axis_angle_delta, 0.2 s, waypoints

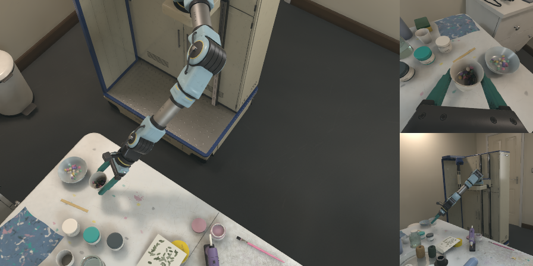R 270 -878 70, -34 -67 -65, -85 52 -9, 62. Camera 836 -1128 1400, -25 41 -87, 83 56 3

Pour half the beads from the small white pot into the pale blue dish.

position: 0.7 -0.1 -2.9; rotation: -0.48 0.82 0.32 7.2; gripper: 5.6
